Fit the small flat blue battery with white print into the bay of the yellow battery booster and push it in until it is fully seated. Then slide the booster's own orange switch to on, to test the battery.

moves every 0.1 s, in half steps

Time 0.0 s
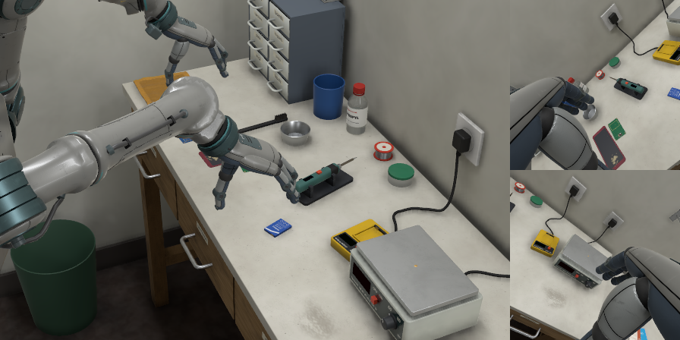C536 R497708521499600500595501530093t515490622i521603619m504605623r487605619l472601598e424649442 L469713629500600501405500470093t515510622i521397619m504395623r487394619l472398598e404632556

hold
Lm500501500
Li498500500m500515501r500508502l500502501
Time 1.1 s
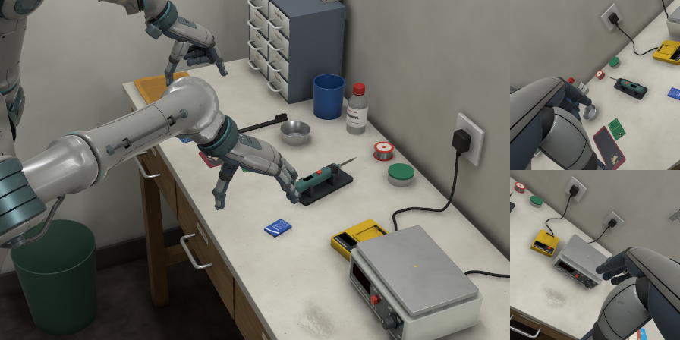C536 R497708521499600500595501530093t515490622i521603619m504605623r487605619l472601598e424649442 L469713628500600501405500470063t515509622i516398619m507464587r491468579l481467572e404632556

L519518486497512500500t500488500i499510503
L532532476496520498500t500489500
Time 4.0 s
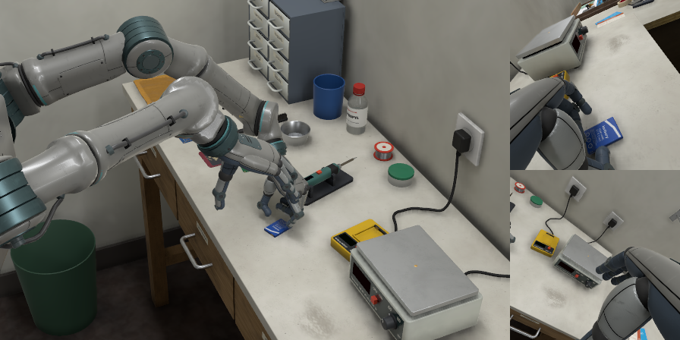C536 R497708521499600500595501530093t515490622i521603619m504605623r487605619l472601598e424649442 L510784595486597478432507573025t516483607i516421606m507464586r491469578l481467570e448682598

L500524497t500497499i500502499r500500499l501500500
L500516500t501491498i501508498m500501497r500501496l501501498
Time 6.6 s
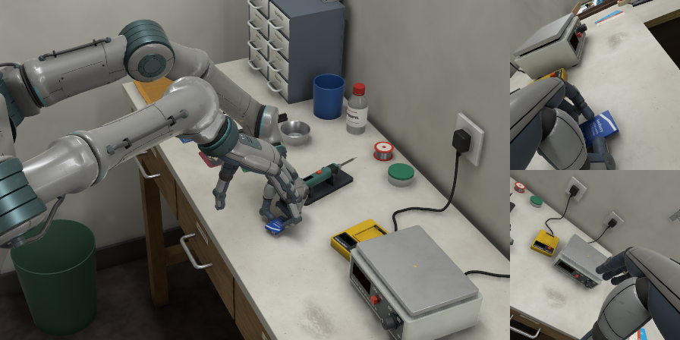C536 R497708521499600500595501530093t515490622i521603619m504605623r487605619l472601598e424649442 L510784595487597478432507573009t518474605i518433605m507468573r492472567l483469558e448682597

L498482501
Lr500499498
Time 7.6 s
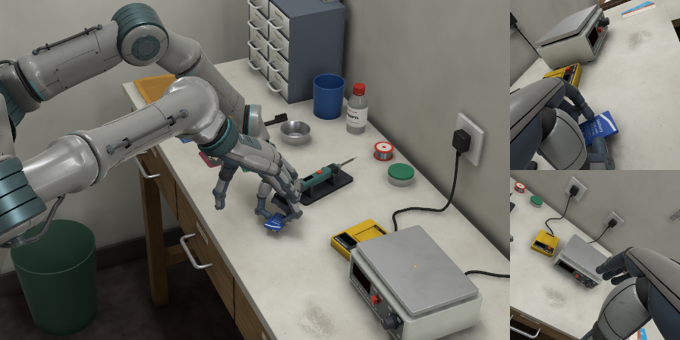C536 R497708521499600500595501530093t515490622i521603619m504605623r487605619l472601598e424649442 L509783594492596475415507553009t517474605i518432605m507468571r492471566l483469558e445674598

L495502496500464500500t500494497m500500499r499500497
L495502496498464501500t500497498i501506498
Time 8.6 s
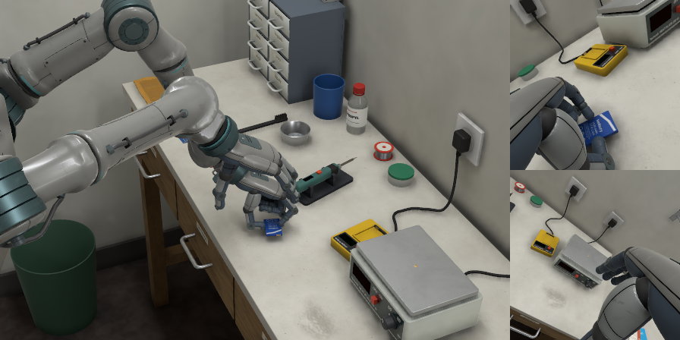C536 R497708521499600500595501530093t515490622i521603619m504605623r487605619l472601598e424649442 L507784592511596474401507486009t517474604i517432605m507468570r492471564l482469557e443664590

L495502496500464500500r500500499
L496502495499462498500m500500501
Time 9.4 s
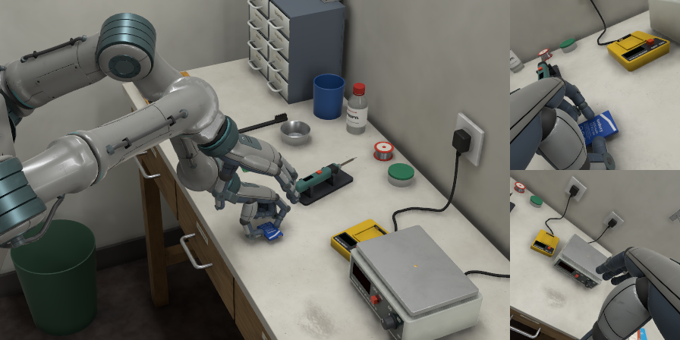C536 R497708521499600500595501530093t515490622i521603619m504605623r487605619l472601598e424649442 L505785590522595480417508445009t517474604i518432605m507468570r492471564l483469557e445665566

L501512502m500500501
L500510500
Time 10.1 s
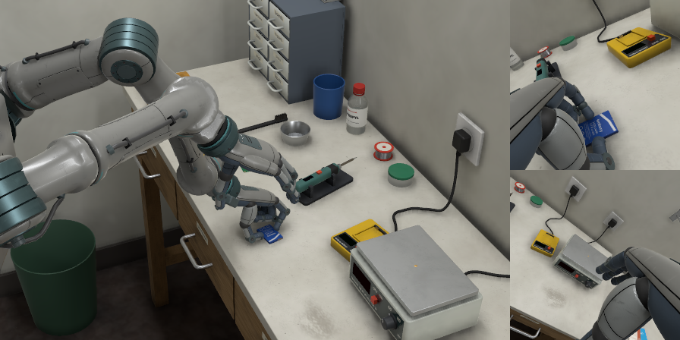C536 R497708521499600500595501530093t515490622i521603619m504605623r487605619l472601598e424649442 L505787590522595480417508444009t517474605i518432605m507468571r492471564l483469557e446667566

L500486500t500504501i500497500r499500500l499500500
L500476500t499506502i499494500r500500499l500500499
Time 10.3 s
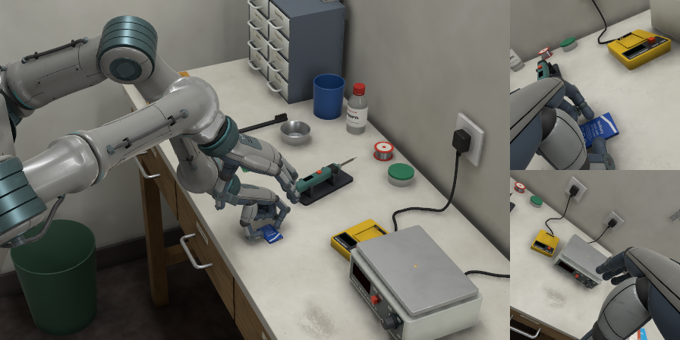C536 R497708521499600500595501530093t515490622i521603619m504605623r487605619l472601598e424649442 L505786590522595480417508444011t517475605i518431605m507468571r492471565l482469557e445666566

L503468500501502502500t498513507i498485507m500499507r500500504l500500505
L504468499502508503500t498517514i497481515m500498511r500501506l501500509
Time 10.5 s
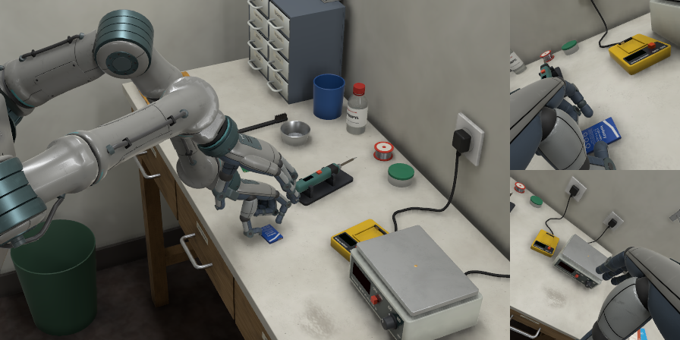C536 R497708521499600500595501530093t515490622i521603619m504605623r487605619l472601598e424649442 L506782590522596480417508445020t516481608i517425607m507468573r492471565l482469557e443663566

L509468498504518502500t500528514i499473511m500498511r500498509l500500506
L517468500505526504500t499522509m499497508r500498507l500499507
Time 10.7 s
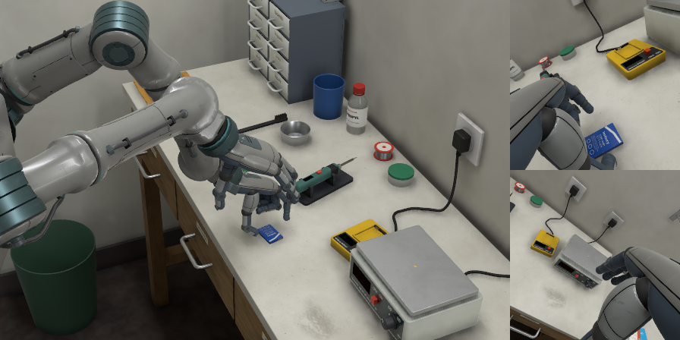C536 R497708521499600500595501530093t515490622i521603619m504605623r487605619l472601598e424649442 L506779590520596481414508450043t516496619i515409619m507466581r492471571l482469563e442659569

L524468499506530505500t500514503i501489500m499498505l500499506
L532474499506532505500t500505500i500496499r499499504l500499506
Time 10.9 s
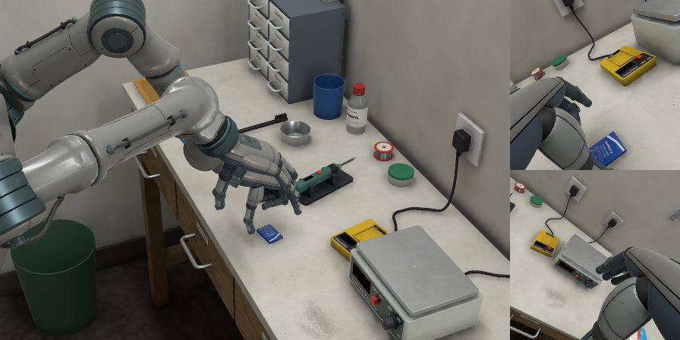C536 R497708521499600500595501530093t515490622i521603619m504605623r487605619l472601598e424649442 L509775590516597481408507461062t515508622i516398619m506464585r492470575l482468567e440657574

L536480498508532504500i500498500m500499502l500499502
L540488498508532504500t500501500i500499500l500499502
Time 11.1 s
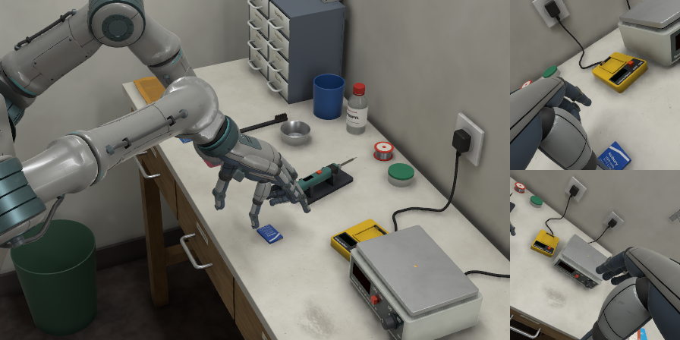C536 R497708521499600500595501530093t515490622i521603619m504605623r487605619l472601598e424649442 L513773590512598482404506472064t516510622i516397618m506464586r491469578l482468569e440656581

L542494496508534504500
L542498496508534504500
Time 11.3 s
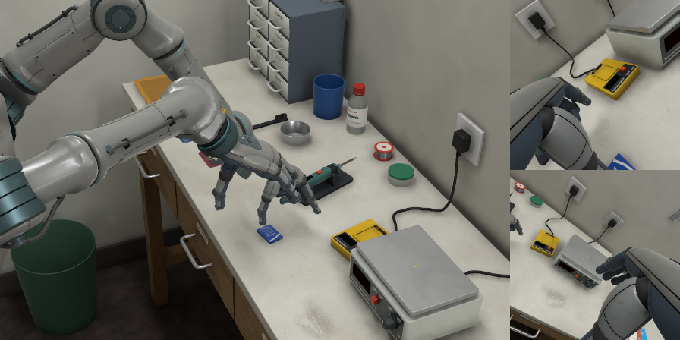C536 R497708520499600500595501530093t515490622i521603619m504605623r487605619l472601598e424649442 L517772589508599485401505485065t515510622i516396618m506464587r491469578l482468570e439658590

L542500496508532501500
L541500495507532500500
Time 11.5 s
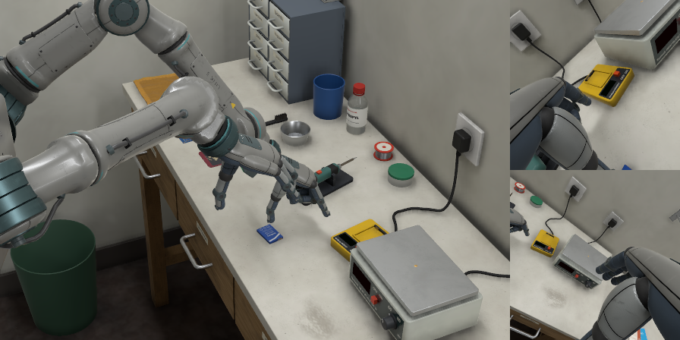C536 R497708521499600500595501530093t515490622i521603619m504605623r487605619l472601598e424649442 L522772589505599487400505498065t515510622i516396618m506464587r491469578l482468570e439662600

L542500494507534500500
L544498500509532498500
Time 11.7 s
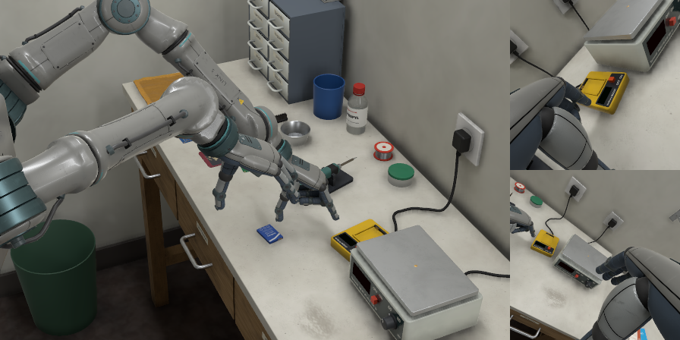C536 R497708520499600500595501530093t515490622i521603619m504605623r487605619l472601598e424649442 L526772588503599490401504511065t515510622i516396618m506464587r491469578l482468570e437670612

L544500505509532498500
L540504500509532498500
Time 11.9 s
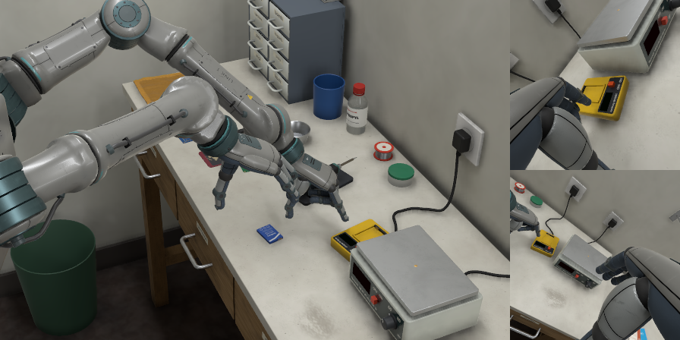C536 R497708521499600500595501530093t515490622i521603619m504605623r487605619l472601598e424649442 L531772589502600493403504523065t515510622i516396618m506464587r491469578l482468570e436681619

L540506498509532498500
L532506494506528498500
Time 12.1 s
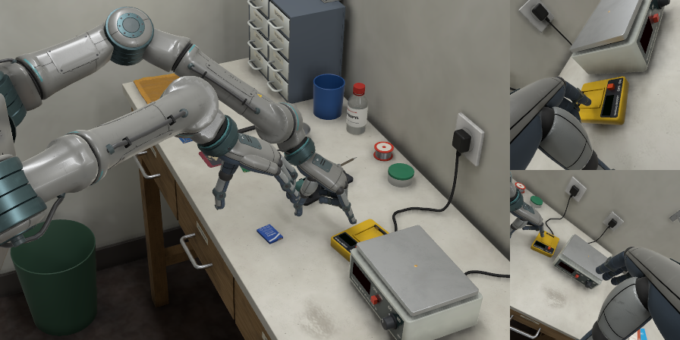C536 R497708521499600500595501530093t515490622i521603619m504605623r487605619l472601598e424649442 L535773589502600497406503535065t515510622i516396618m506464587r491469578l482468570e437689620

L525510494503522498500
L522510496503512498500
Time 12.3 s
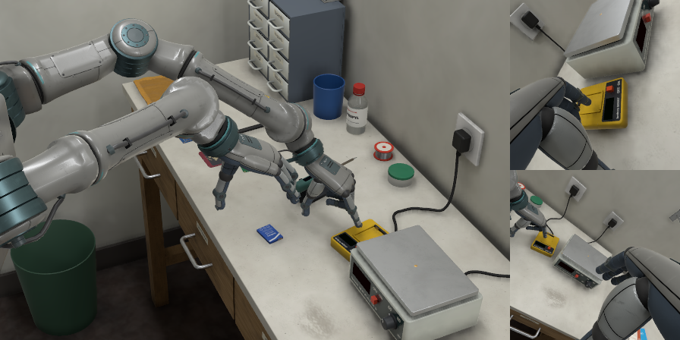C536 R497708521499600500595501530093t515490622i521603619m504605623r487605619l472601598e424649442 L538774588502600498410502543065t515510622i516396618m506464587r491469578l482468570e438694618

L518510497
L510506497
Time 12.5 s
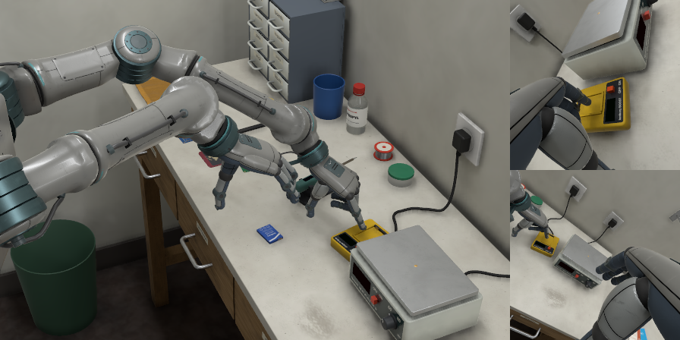C536 R497708521499600500595501530093t515490622i521603619m504605623r487605619l472601598e424649442 L540775588502600499411502545065t515510622i516396618m506464587r491469578l482468570e440696617

L503502498
L500498500499500498500
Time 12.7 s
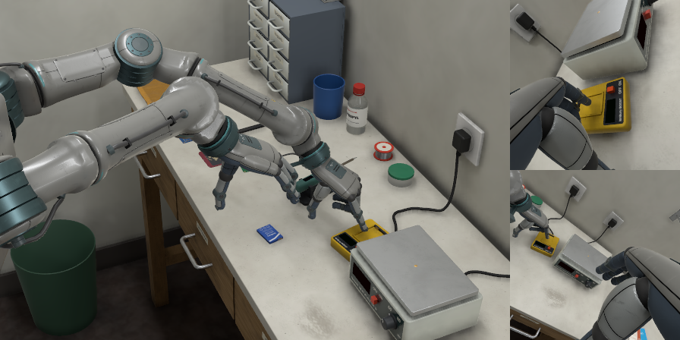C536 R497708521499600500595501530093t515490622i521603619m504605623r487605619l472601598e424649442 L541776588502600499410502544065t515510622i516396618m506464587r491469578l482468570e440696616

hold
L500500500
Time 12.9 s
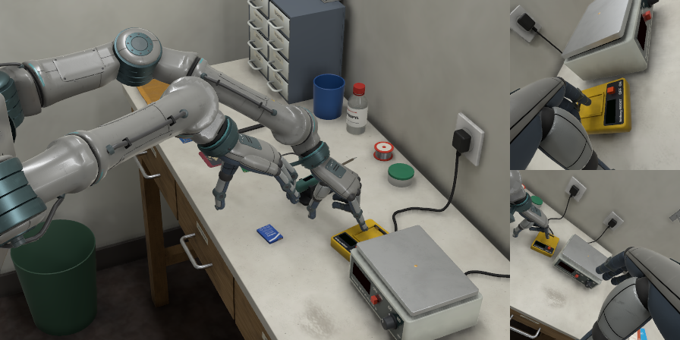C536 R497708521499600500595501530093t515490622i521603619m504605623r487605619l472601598e424649442 L541776588503600498411503545065t515510622i516396618m506464587r491469578l482468570e440696616

L500502500
L501512502
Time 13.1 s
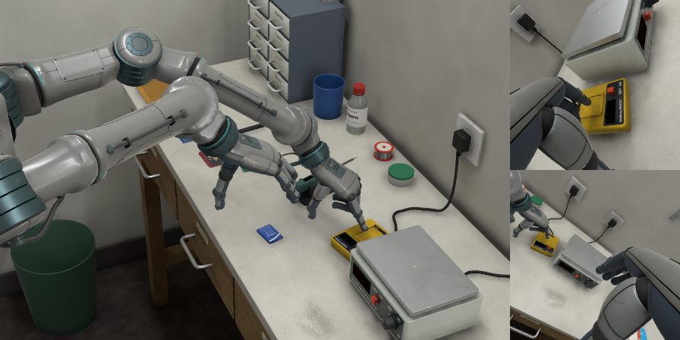C536 R497708521499600500595501530093t515490622i521603619m504605623r487605619l472601598e424649442 L541776588503600498411503545065t515510622i516396618m506464587r491469578l482468570e440696616

L500520503502500499500
L498520501
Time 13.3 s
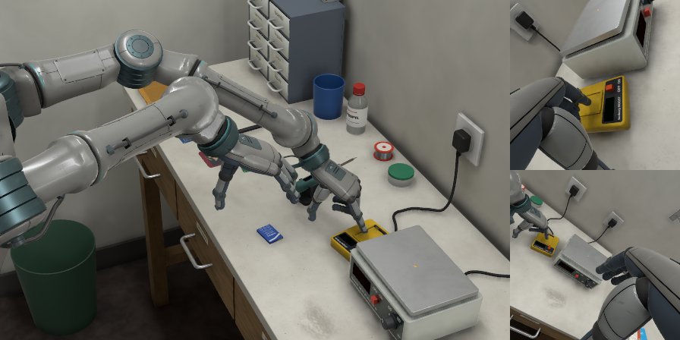C536 R497708521499600500595501530093t515490622i521603619m504605623r487605619l472601598e424649442 L541778588503600499411503545065t515510622i516396618m506464587r491469578l482468570e440698616

L500518500
L500512500
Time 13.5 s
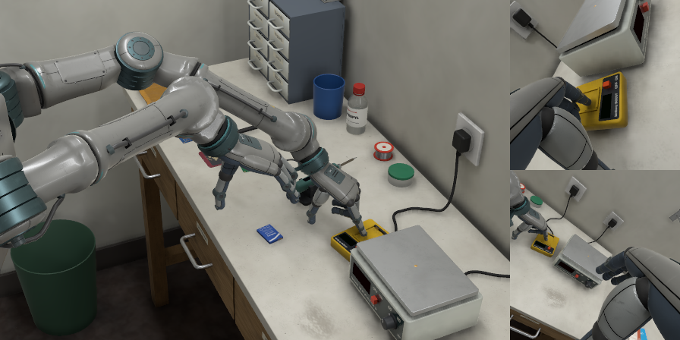C536 R497708521499600500595501530093t515490622i521603619m504605623r487605619l472601598e424649442 L541780588503600499411503545065t515510622i516396618m506464587r491469578l482468570e440699616

L500508500
L500506500
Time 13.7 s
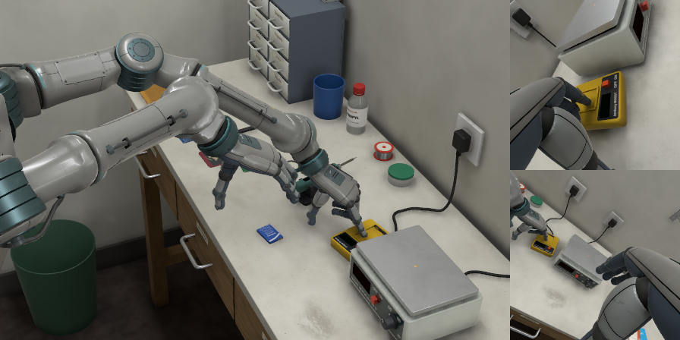C536 R497708521499600500595501530093t515490622i521603619m504605623r487605619l472601598e424649442 L541780588504600499411504545065t515510622i515396618m506464587r491469578l482468570e440699616

hold
hold
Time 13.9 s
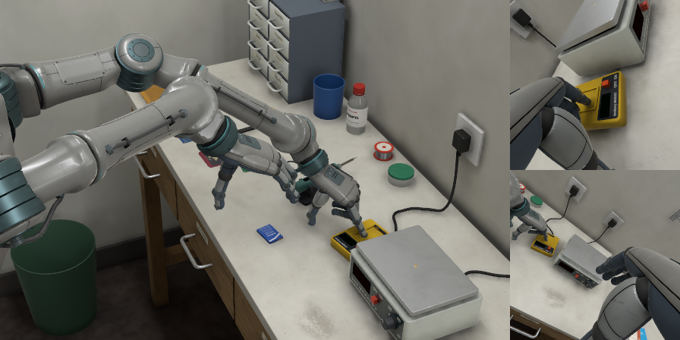C536 R497708521499600500595501530093t515490622i521603619m504605623r487605619l472601598e424649442 L541780588504600499411504545065t515510622i515396618m506464587r491469578l482468570e440699616

L495504504
L490504510i500501500
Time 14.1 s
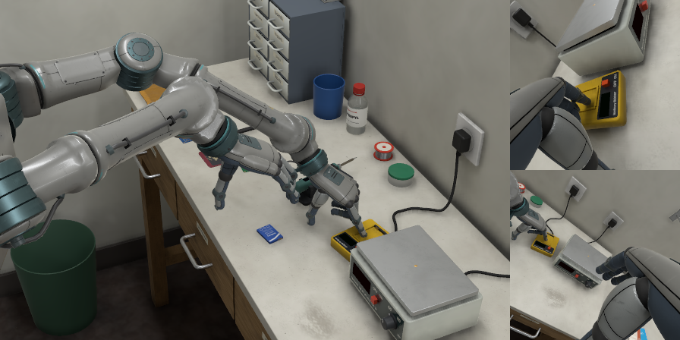C536 R497708521499600500595501530093t515490622i521603619m504605623r487605619l472601598e424649442 L540780589504600499411504545066t515510622i516395618m506464587r491469578l482468570e440699616

L485504516i500502501
L479502523
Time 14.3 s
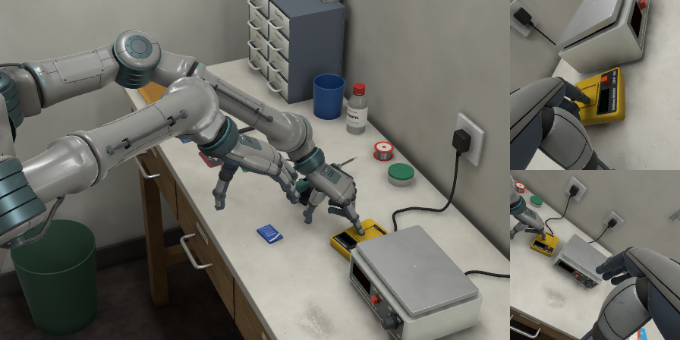C536 R497708520499600500595501530093t515490622i521603619m504605623r487605619l472601598e424649442 L538781591504600499411504545067t515510622i516394617m506464587r491469578l482468570e439698618

L471502528i500505502e476496532
L466502535
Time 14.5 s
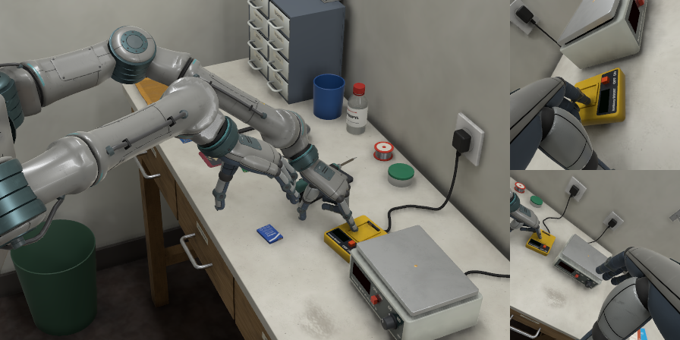C536 R497708521499600500595501530093t515490622i521603619m504605623r487605619l472601598e424649442 L535781594504600499411504545066t515510622i516395618m506464587r491469578l482468570e436698621

L471502528i500505502
L480502520
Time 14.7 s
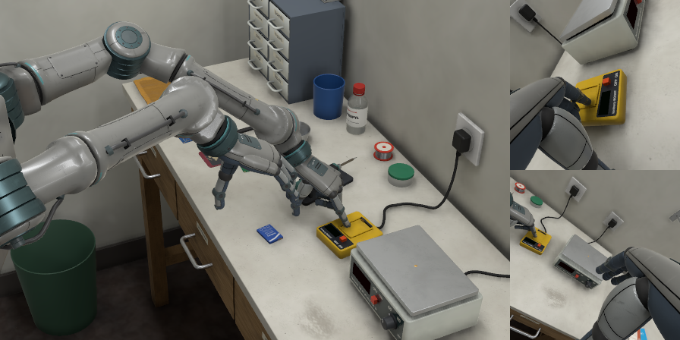C536 R497708521499600500595501530093t515490622i521603619m504605623r487605619l472601598e424650442 L532780597504600499411504545065t515510622i516396618m506464587r491469578l482468570e433697624

L487504512
L492502509i500504501
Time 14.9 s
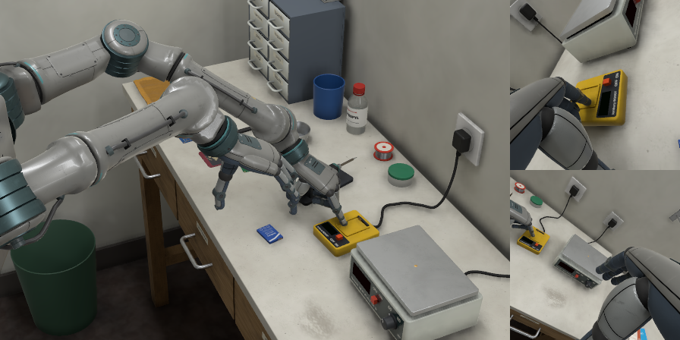C536 R497708521499600500595501530093t515490622i521603619m504605623r487605619l472601598e424650442 L531780598504600499411504545065t515510622i516396618m506464587r491469578l482468570e432697626

L495494504
L498484501
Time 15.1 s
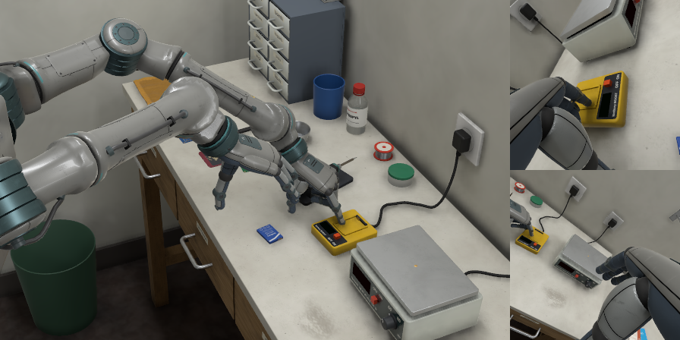C536 R497708521499600500595501530093t515490622i521603619m504605623r487605619l472601598e424650442 L531780598504600499411504545064t515510622i516399619m506464587r491469578l482468570e432696626

L501474502
L500470500i500499500
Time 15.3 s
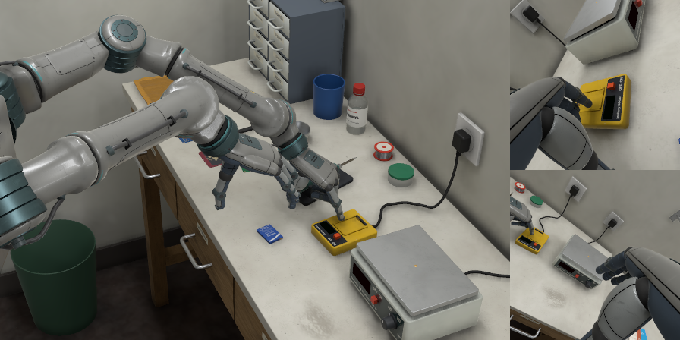C536 R497708521499600500595501530093t515490622i521603619m504605623r487605619l472601598e424650442 L531776598503600499411503545063t515510622i516400619m506464587r491469578l482468570e431695627

L500480500i500497499
L500494500
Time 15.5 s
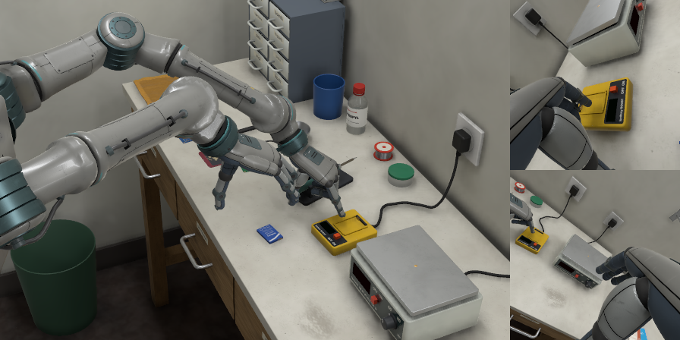C536 R497708521499600500595501530093t515490622i521603619m504605623r487605619l472601598e424650442 L531775598503600499411503545065t515510622i516398619m506464587r491469578l482468570e431693627

hold
hold
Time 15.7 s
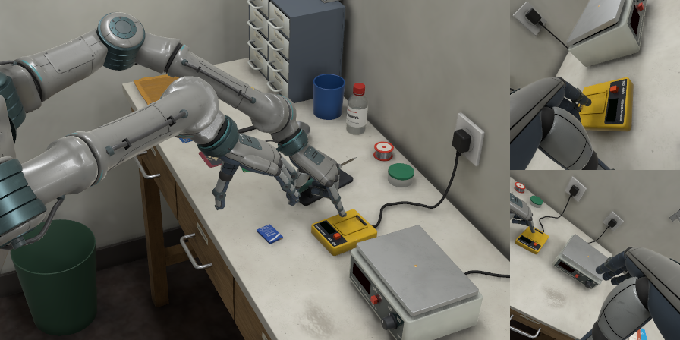C536 R497708521499600500595501530093t515490622i521603619m504605623r487605619l472601598e424650442 L531775598503600499411503545065t515510622i516397619m506464587r491469578l482468570e431693627

L489500495497508502500t500494500i500505502
L477498492495514504500t500488500i500511503
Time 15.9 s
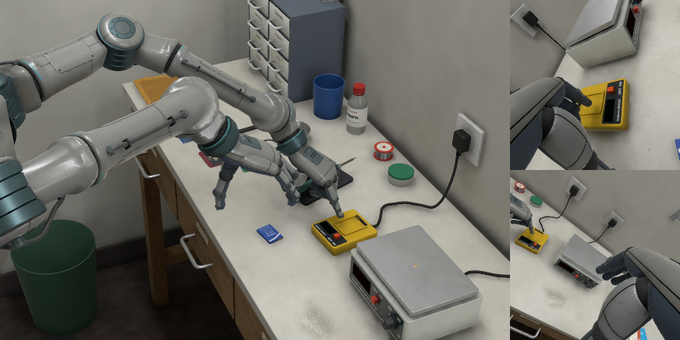C536 R497708521499600500595501530093t515490622i521603619m504605623r487605619l472601598e424650442 L529775598502600498412503548060t516507622i516400620m506464587r491469578l482468570e430694628

L463500490494522505500t500489500i500511503
L451504487490530507500t499491499i499510499
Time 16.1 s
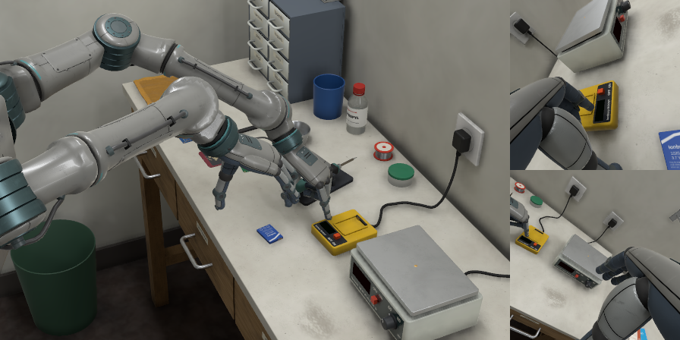C536 R497708521499600500595501530093t515490622i521603619m504605623r487605619l472601598e424650442 L524775596500600495417502556048t516499622i516408622m506464587r491469578l482468570e428695630

L447506485489532508500t500490492i500508494
L448508483490532510500t500490488i500505493
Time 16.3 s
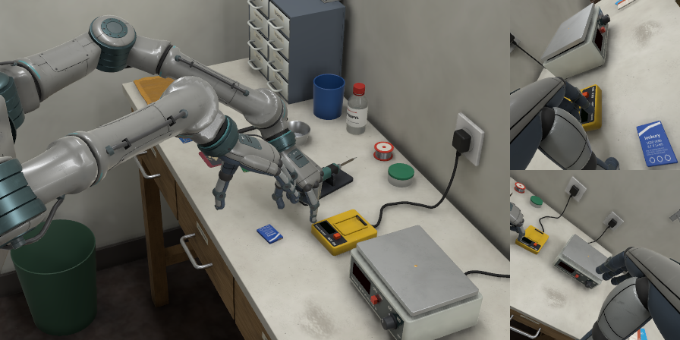C536 R497708521499600500595501530093t515490622i521603619m504605623r487605619l472601598e424650442 L518776595496600491424502565038t515492618i515413618m506464587r491469578l482468570e426697632

L450514482490532510500t500496494i500504493
L452516485490530510500t500498494i500503494
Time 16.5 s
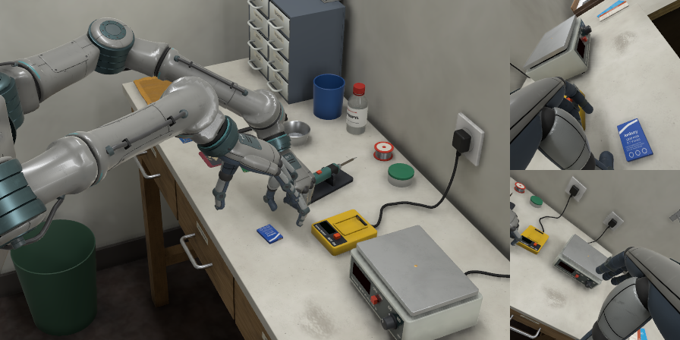C536 R497708521499600500595501530093t515490622i521603619m504605623r487605619l472601598e424650442 L513777593491599489433502574034t515489613i515416614m506464587r491469578l482468570e424699633

L459516488494526509500t500497499i500504500m500500499
L470514490496522508500t500499497i500501498m501500500
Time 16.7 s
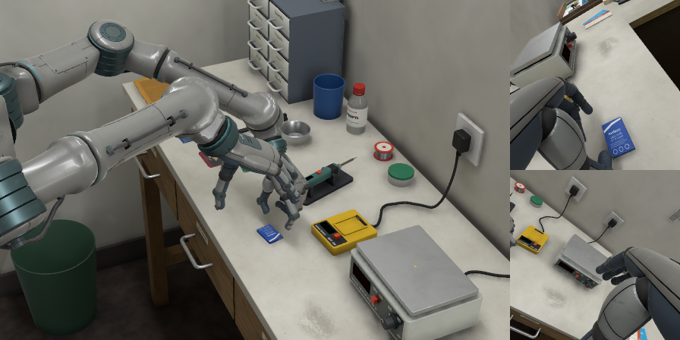C536 R497708521499600500595501530093t515490622i521603619m504605623r487605619l472601598e424650442 L508779591487598488440502580032t515487611i515418613m506464586r491469578l482468570e424700633

L478512491496516505500m500500501
L486508495498508504500m500500501
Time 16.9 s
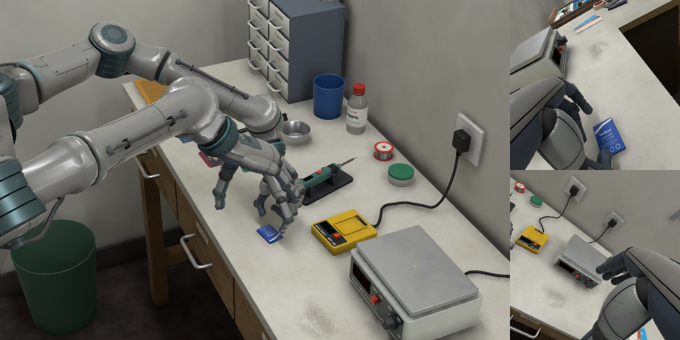C536 R497708521499600500595501530093t515490622i521603619m504605623r487605619l472601598e424650442 L506780590485598488444502583032t516488610i515417611m506464587r491469578l482468570e425701633

L493504498500504503500
hold
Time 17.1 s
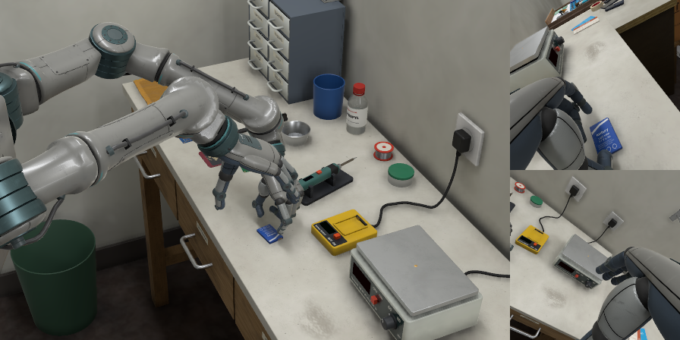C536 R497708521499600500595501530093t515490622i521603619m504605623r487605619l472601598e424650442 L506780590484598488445501584032t516488610i515417611m506464587r491469578l482468570e425701632

hold
hold
L500514500
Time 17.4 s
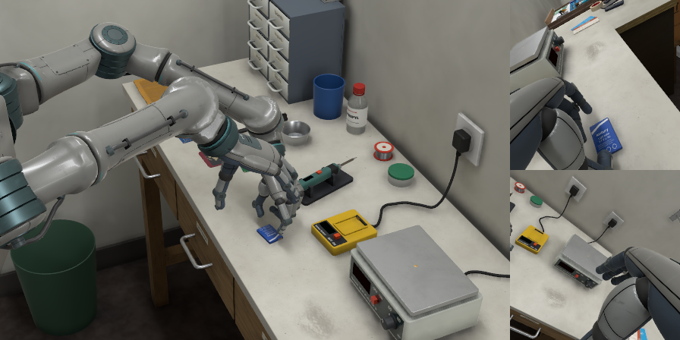C536 R497708521499600500595501530093t515490622i521603619m504605623r487605619l472601598e424650442 L506780590484598488445501584032t516488610i515417611m506464587r491469578l482468570e425701632

L500526500498500501500
L500528500
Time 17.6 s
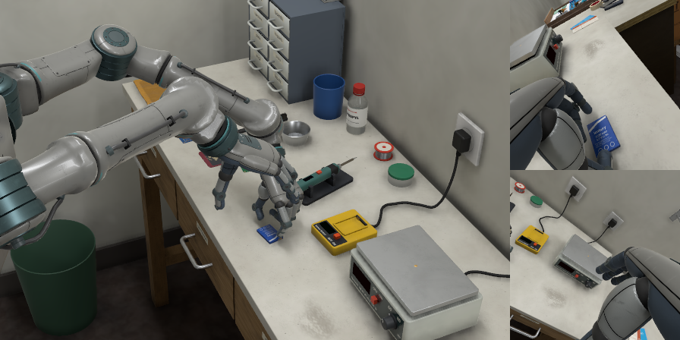C536 R497708521499600500595501530093t515490622i521603619m504605623r487605619l472601598e424650442 L505783590483598487445502584032t516488610i515417611m506464587r491469578l482468570e426703632

L500522500
L500514500
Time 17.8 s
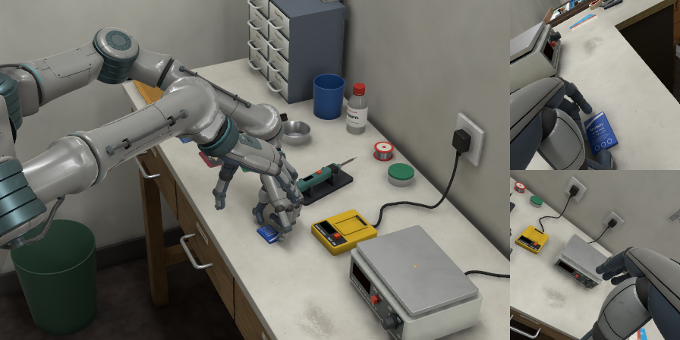C536 R497708521499600500595501530093t515490622i521603619m504605623r487605619l472601598e424650442 L506786590483598487445502584032t516488610i515417611m506464587r491469578l482468570e426704631

L500508500
hold
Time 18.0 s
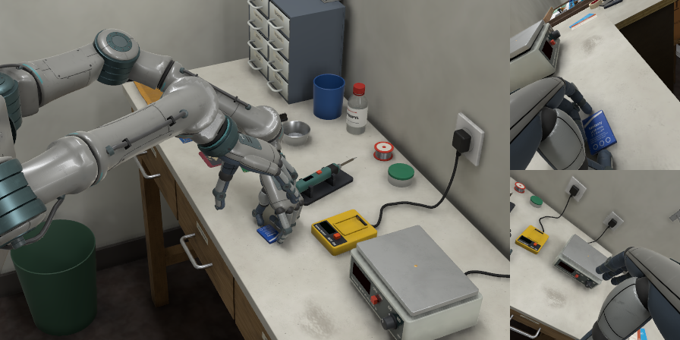C536 R497708521499600500595501530093t515490622i521603619m504605623r487605619l472601598e424650442 L506786590483598487445502584033t516488609i515417611m506464587r491469578l482468570e426704631

Lt499500501
hold
hold
